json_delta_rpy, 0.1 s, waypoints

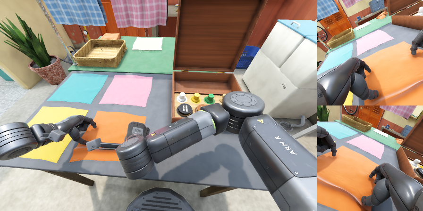R 344 142 821, 7 28 -96, 100 1 7, 42, tips 13 4 124, 15 78 126, 6 43 74, -10 40 66, -21 39 59. L 359 317 820, 7 -27 -96, -100 -1 -8, 40, tips 12 -6 124, 15 -78 126, 6 -43 74, -10 -40 66, -21 -39 59. Base. Head 5 42. Camera 141 10 1283, 64 6 -76, 9 -100 -1

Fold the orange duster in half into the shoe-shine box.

{"right": {"position": {"x": 9.1, "y": -0.1, "z": 3.2}, "rotation": {"roll": 0.1, "pitch": 4.0, "yaw": 0.0}, "grip": 0.36, "thumb": {"thumb_x": 2.0, "thumb_y": 9.0, "thumb_z": 1.0}, "index": {"index_x": -0.2, "index_y": 1.4, "index_z": -0.1}, "middle": {"middle_x": 0.0, "middle_y": 0.0, "middle_z": -0.7}, "ring": {"ring_x": -0.1, "ring_y": 0.2, "ring_z": 0.0}, "little": {"little_x": 0.4, "little_y": 0.0, "little_z": -0.4}}, "left": {"position": {"x": 10.2, "y": -1.0, "z": 3.0}, "rotation": {"roll": 0.1, "pitch": 4.0, "yaw": 0.0}, "grip": 0.39, "thumb": {"thumb_x": 2.0, "thumb_y": -5.0, "thumb_z": 0.0}, "index": {"index_x": 0.0, "index_y": -0.1, "index_z": 0.0}, "middle": {"middle_x": 0.0, "middle_y": 0.1, "middle_z": -0.7}, "ring": {"ring_x": -0.1, "ring_y": -0.1, "ring_z": -0.2}, "little": {"little_x": 0.2, "little_y": -0.1, "little_z": -0.8}}, "base": {"forward": 0.2, "left": 0.2, "turn_left": 0.0}, "head": {"pan": 0.6, "tilt": 0.1}}
